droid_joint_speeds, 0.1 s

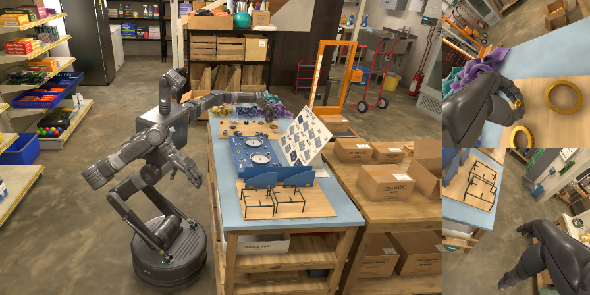R joints 123 85 -77 111 -84 91 -162, 391 -401 243, 0 0 -100, 99 17 0, 96, tips 15 -12 123, 21 106 124, 4 106 125, -13 107 122, -28 104 102. L joints 92 87 -88 57 69 -58 38, 395 798 26, 0 0 -100, -49 -87 0, 12, tips 15 -33 124, 24 -60 125, 6 -61 125, -10 -40 66, -22 -39 59. Torso joints 235. Base. Camera 919 -1264 962, -35 80 -49, 91 42 3

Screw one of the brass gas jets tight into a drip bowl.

[0.00, 0.00, 0.00, 0.00, 0.00, 0.00, 0.00, 0.00, 0.000, 0.000, 0.000, 0.000, 0.000, 0.000, 0.000, 0.000, 0.000, 0.000, 0.000, 0.000, 0.000, 0.000, 0.000, 0.00, 0.00, 0.00, 0.00, 0.00, 0.00, 0.00, 1.00, 0.001, -0.015, -0.006, -0.001, 0.013, -0.006, -0.010, 0.010, -0.008, 0.000, 0.000, 0.000, 0.001, 0.000, -0.014, 0.000, 0.000, 0.000, 0.00]
